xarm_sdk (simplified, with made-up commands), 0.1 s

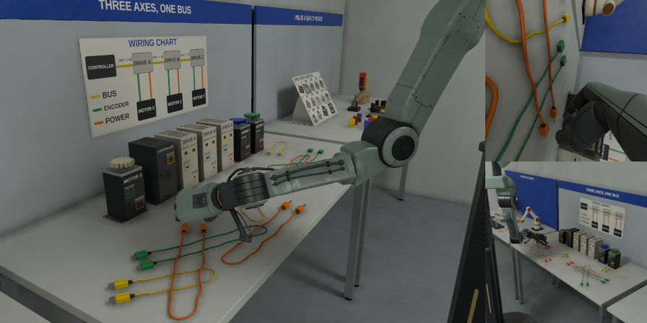R 391 542 54, 76 -31 -57, 37 93 0, 15, tips 19 32 149, 21 80 150, 8 52 90, -13 48 80. Base. Camera -474 861 521, 83 -44 -32, -47 -88 0
arm.set_servo_cartesian([391.4, 541.6, 54.2, -179.9, 55.3, 158.1])
arm.set_gripper_position(108)
arm.move_thumb(19.2, 32.4, 148.5)
arm.move_index(20.6, 79.7, 150.2)
arm.move_middle(8.0, 52.5, 89.8)
arm.move_ring(-13.4, 48.4, 79.9)
base.move(0.0, 0.0, 0.0)

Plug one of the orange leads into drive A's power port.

arm.set_servo_cartesian([391.3, 526.7, 40.1, -179.9, 55.4, 158.7])
arm.move_thumb(19.0, 31.4, 148.5)
arm.move_index(20.5, 80.2, 150.3)
arm.move_middle(7.9, 52.4, 89.0)
arm.move_ring(-14.2, 48.3, 79.8)
